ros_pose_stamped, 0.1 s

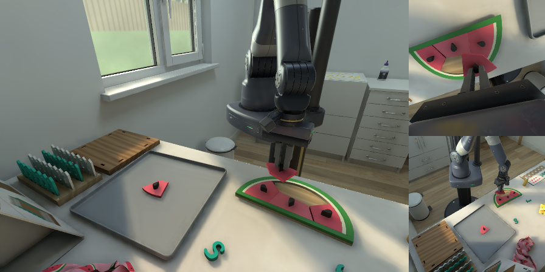R 254 307 888, 1 1 -100, 41 -91 0, 12. Base. Camera 661 620 1209, -43 -79 -44, -87 50 -4
pose: {position: {x: 0.2542, y: 0.3072, z: 0.8875}, orientation: {x: -0.978, y: -0.210, z: -0.005, w: 0.003}}
gripper: {position: 0.0124}
base: {forward: 0.0000, left: 0.0000, turn_left: 0.000}

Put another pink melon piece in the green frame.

pose: {position: {x: 0.2365, y: 0.3275, z: 0.8780}, orientation: {x: -0.950, y: -0.311, z: -0.005, w: 0.003}}
gripper: {position: 0.0004}
base: {forward: 0.0001, left: -0.0001, turn_left: 0.000}
